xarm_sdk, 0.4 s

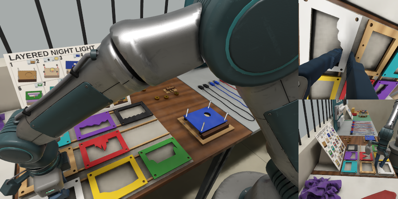R 220 569 18, 15 4 -99, 95 28 16, 19. Base. Camera -65 399 503, 78 -21 -59, -22 -97 5
arm.set_servo_cartesian([219.8, 568.7, 18.0, 171.0, 0.3, 106.3])
arm.set_gripper_position(177)
base.move(0.0, 0.0, 0.0)

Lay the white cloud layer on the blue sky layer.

arm.set_servo_cartesian([231.8, 538.3, 59.2, 170.9, 0.2, 106.3])
arm.set_gripper_position(0)
base.move(-0.2, -0.1, 0.0)
